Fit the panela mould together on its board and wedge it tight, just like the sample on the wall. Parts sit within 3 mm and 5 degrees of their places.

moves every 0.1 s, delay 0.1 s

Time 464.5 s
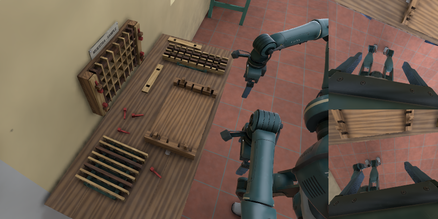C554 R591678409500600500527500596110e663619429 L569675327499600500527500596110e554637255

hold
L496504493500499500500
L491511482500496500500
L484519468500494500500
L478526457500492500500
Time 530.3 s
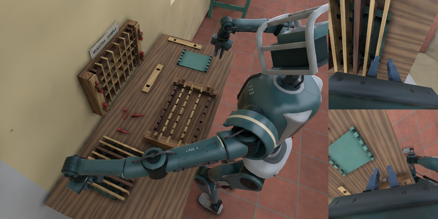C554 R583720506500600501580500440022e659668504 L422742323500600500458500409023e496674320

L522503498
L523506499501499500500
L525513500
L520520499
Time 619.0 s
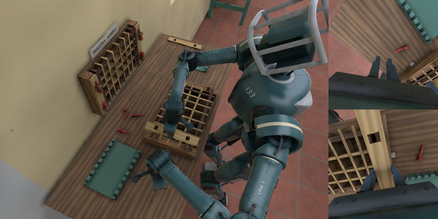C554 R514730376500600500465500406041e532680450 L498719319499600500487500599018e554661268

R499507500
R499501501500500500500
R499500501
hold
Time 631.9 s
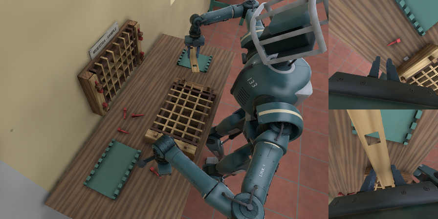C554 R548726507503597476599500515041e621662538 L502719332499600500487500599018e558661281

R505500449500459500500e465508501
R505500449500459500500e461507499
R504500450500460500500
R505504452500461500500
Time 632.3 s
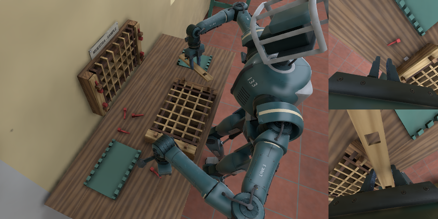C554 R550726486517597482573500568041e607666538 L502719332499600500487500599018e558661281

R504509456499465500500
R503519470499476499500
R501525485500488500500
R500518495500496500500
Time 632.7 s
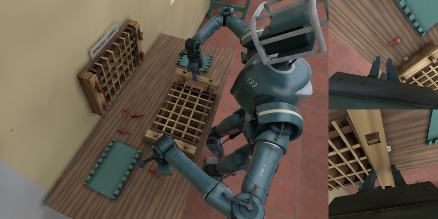C554 R552732471523597491538500592041e589671534 L502719332499600500487500599018e558661281

hold
hold
hold
R500502500
R500505500
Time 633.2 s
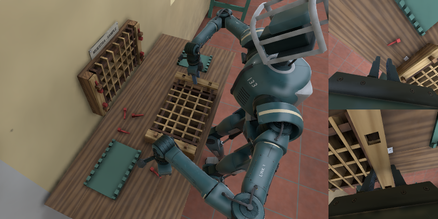C554 R552735470523597491536500593041e588673533 L502719332499600500487500599018e558661281

R500506500
R499505500
R500505500
R500505500
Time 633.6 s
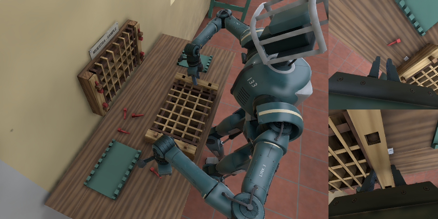C554 R552737470523597491536500593041e587674533 L502719332499600500487500599018e558661281

R500503500
hold
R500500500
hold
R500501500
R500505500
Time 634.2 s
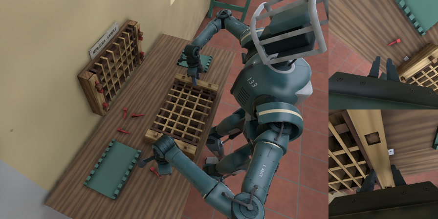C554 R552738470523597491537500593041e587674533 L502719332499600500487500599018e558661281

R500510500
R500513500
R500513500
R500511500
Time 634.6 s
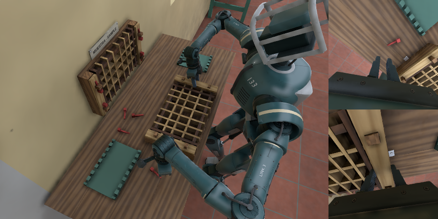C554 R552742470524597491537500593041e587676533 L502719332499600500487500599018e558661281

R500508500
R500504500
hold
hold
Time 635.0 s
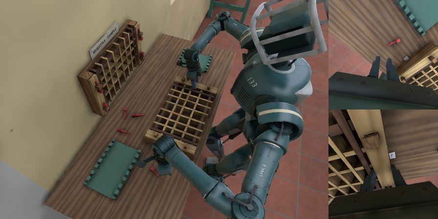C554 R552745470523597490536500593041e587677532 L502719332499600500487500599018e558661281

R500501500500500500513
hold
R500501500
hold
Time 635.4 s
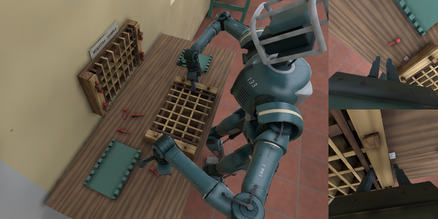C554 R552745470523597490536500593054e587677532 L502719332499600500487500599018e558661281

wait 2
R500485500e500491502
R499469499500501500500
R492456495500507500500
R483453489500515500486
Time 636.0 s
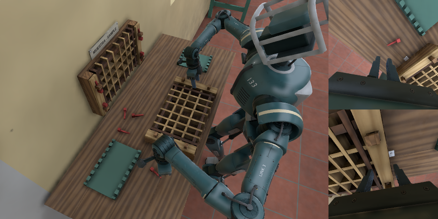C554 R552739470523597491537500593054e587674533 L502719332499600500487500599018e558662281

R471465482500526500500
R462483477500534500500
R457495474499538500500
R456499474499539500500
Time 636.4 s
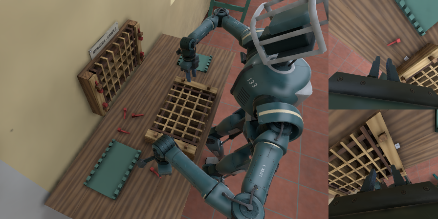C554 R541725463519597484566500576040e580671530 L502719332499600500487500599018e558662281

R457500475500539500500e474502484
R456500475500539500500e474500483
R456500475500538501500e474501481
R456501475500539501500e474503479
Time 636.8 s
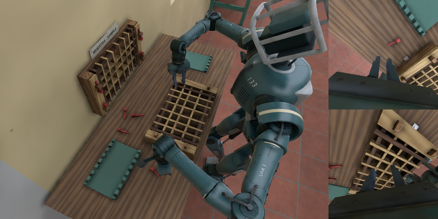C554 R523725453508597476596500529040e569672524 L502719332499600500487500599018e558661281

R456500476500539501500e475502478
R456500477500539501500e475501476
R456500477500539501500e474499473
R456501477500539501500
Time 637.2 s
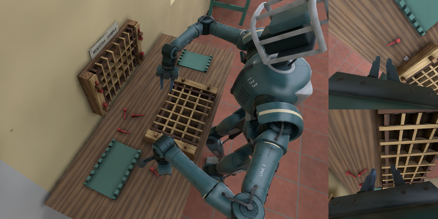C554 R505725442493597475597500474040e558673514 L502719332499600500487500599018e558661281

R456500478500539501500
R457501478500539501500
R456503478500539501500
R456507478500538501500
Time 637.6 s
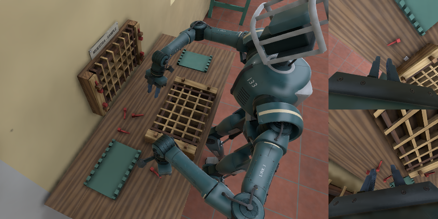C554 R487725433481597482568500427040e547672500 L502719332499600500487500599018e558661281

R459518481500533501500
R463530484500527500500
R472541490501517500500
R480546494501508501500
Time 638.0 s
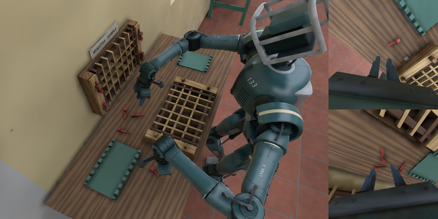C554 R470732424475597493527500404040e539675481 L502719332499600500487500599018e558661281

R486544498
R490536499500500501500
R494522500
hold
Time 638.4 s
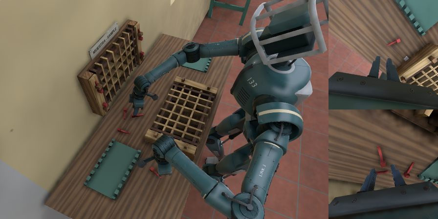C554 R464748422475597495520500402040e538682469 L502719332499600500487500599018e558661281

hold
hold
R498509500
R496517499
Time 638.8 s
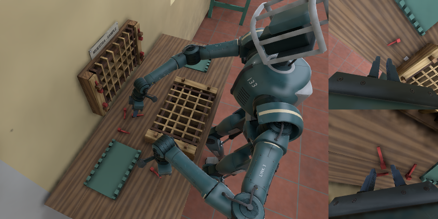C554 R463750422474597495520500402040e538683468 L502719332499600500487500599018e558661281

R496521498
R496517499
R497510500
hold
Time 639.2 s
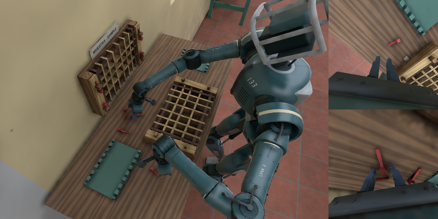C554 R462758422475597495520500402040e539686462 L502719332499600500487500599018e558661281

hold
R500500500500500500460
hold
hold
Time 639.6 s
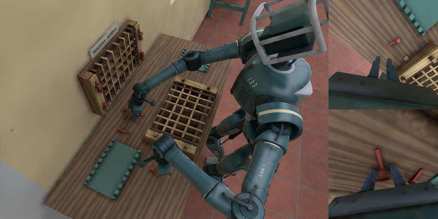C554 R461759422474597495520500402035e539687461 L502719332499600500487500599018e558661281

hold
hold
hold
hold
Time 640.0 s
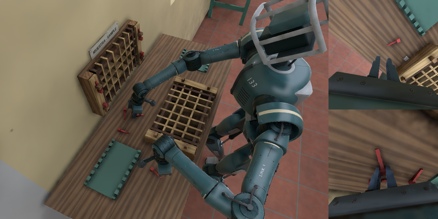C554 R461759422474597495520500402015e539687461 L502719332499600500487500599018e558661281

hold
R500484500
R500467500
R499449501
R502440501500499500500
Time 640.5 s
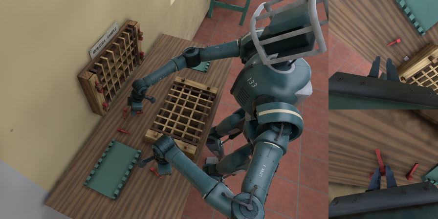C554 R461750422474596495520500402015e538684464 L502719332499600500487500599018e558661281

R509436504500493500500
R519442509500485499500
R533462517500474499500
R545482522500465499500
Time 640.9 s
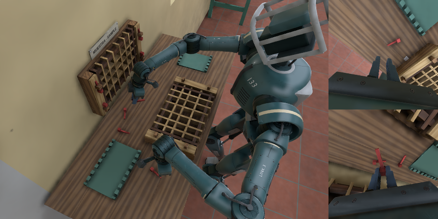C554 R466725424474596492534501406015e537672476 L502719332499600500487500599018e558661281

R551495525500460499500
R552499525500458499500
R553502526500458499500
R552502526500459499500
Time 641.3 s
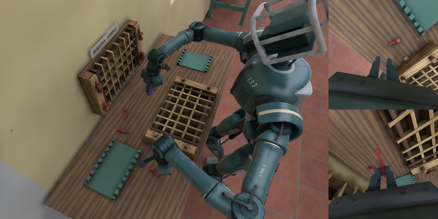C554 R487722435482596480579502439015e546672499 L502719332499600500487500599018e558661281

R552501526500459499500
R553501526500458499500
R553501527500459499500
R554501528500458499500
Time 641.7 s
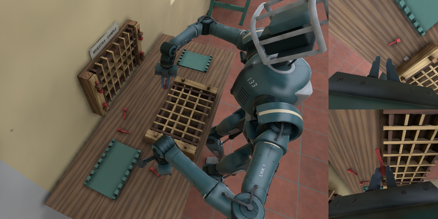C554 R508722446496597475600502492015e559673515 L502719332499600500487500599018e558661281

R553501528500459498500
R553501528500459499500
R552501528500459499500
R551503528500459499500e532494518
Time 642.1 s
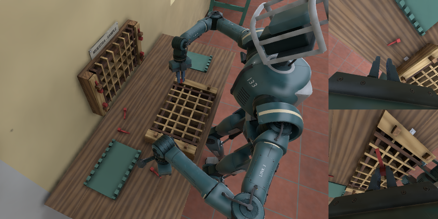C554 R530722458511597477588502548015e573672526 L502719332499600500487500599018e558661281

R548508527500461499500e530493515
R541514524500467499500e528499512
R527525516500478499500e519506507
R513533507500490499500
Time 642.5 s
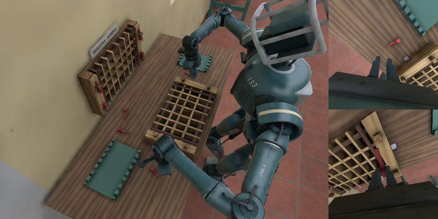C554 R548726468521597486553501585015e586671533 L502719332499600500487500599018e558662281

R504537502
R500533500
R500521500
hold
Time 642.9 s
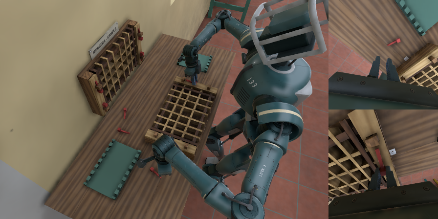C554 R550740469523597487549500587015e587675533 L502719332499600500487500599018e558661281

hold
hold
R498500501
R496501502
R495501502
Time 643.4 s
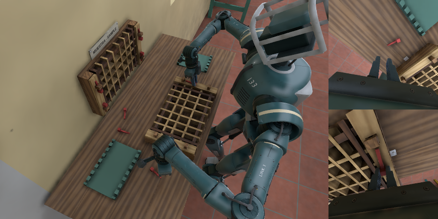C554 R550741469522597487549501587015e587676533 L502719332499600500487500599018e558661281

R496500502
R497500501
R497500501
R498500499
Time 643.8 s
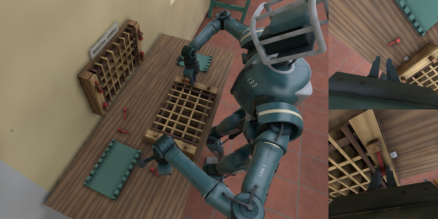C554 R548741470522597487549501587015e587676533 L502719332499600500487500599018e558661281

R498500499
R498500498
R499500498500499500500
R499500499500497500500
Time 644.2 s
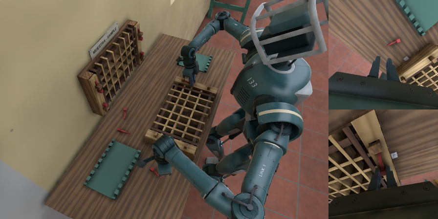C554 R547741470522597487549500587015e586676532 L502719332499600500487500599018e558661281

R499500500500495500500
R499500502500494501500
R499500504499493501500
R498500505499492501500
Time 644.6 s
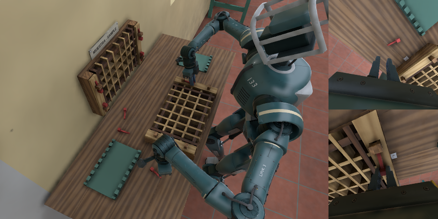C554 R547741470523597489545499589015e585676532 L502719332499600500487500599018e558661281

R498499505500492500500
R498499503
R499500501
hold
